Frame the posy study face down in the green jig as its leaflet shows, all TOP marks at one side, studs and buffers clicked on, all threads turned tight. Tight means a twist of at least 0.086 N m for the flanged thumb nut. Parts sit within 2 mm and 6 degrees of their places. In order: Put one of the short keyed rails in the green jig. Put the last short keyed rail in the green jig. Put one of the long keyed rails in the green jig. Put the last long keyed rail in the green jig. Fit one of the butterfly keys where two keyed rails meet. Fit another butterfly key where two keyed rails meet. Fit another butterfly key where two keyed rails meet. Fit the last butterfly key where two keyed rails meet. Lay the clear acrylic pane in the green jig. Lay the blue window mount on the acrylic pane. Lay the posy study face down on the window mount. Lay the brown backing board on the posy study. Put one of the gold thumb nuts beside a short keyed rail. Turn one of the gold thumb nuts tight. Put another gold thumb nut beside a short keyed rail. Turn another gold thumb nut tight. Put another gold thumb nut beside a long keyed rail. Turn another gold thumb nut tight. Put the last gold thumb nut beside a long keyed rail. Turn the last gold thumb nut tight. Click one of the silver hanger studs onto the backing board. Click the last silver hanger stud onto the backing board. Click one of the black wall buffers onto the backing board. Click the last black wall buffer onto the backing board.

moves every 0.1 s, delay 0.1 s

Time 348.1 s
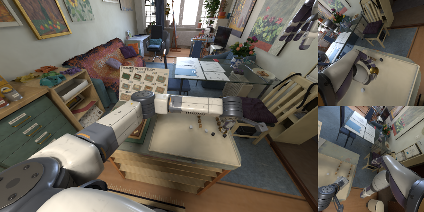C541 R596514335500600500542500591096t515488623i521606624m504606625r487607622l472604602e617511250 L588613334501600500426500432016t515473624i524442625m507442625r491460557l479460552e487570334 E525541

L439484525500455501500t501487497i499507498r499498499e479495508
L435489523500456501500e474492509
L433494521499459502500e471480510
L431495519499461502500e464466511
Re500501500 L430496517500464502500e462459509
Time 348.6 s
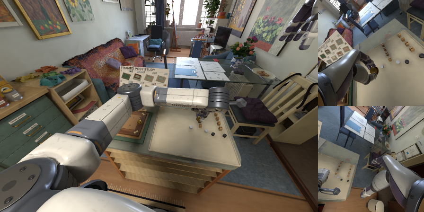C541 R596515335500600500542500591096t515488623i521606624m504606625r487607622l472604602e617511250 L554604347501600500502500400016t515473624i524442625m506442625r490458556l478459551e473565340 E525541

L430496514500467501500e457456505
L430496512499470501500e455457501
L429496510499472501500e454458496
L429497508499474501500e454458491
L429499506499477501500e451471489
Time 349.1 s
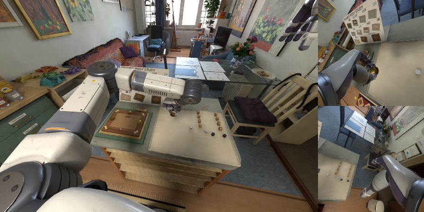C541 R596515335500600500542500591096t515488623i521606624m504606625r487607622l472604602e617511250 L519602354501600501555500417016t515473624i524442625m506442625r490458556l478459551e451544341 E525541

L430501504499480501500e447489488
L429505502499482501500e443502486
L429510500499484501500e442510483
L430514499499486501500e443514479
L432519497499488501500e445517475
